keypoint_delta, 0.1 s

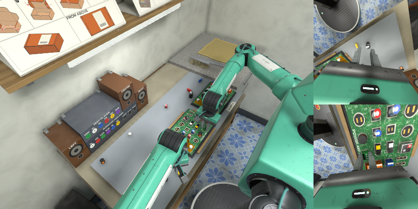R 227 812 584, 0 100 0, -78 0 62, 17. L 27 699 297, 0 100 0, -98 0 -18, 29. Base. Camera 867, -3 73 68, 100 4 0

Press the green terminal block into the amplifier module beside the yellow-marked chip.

R499504501489499508514500488 L500500500
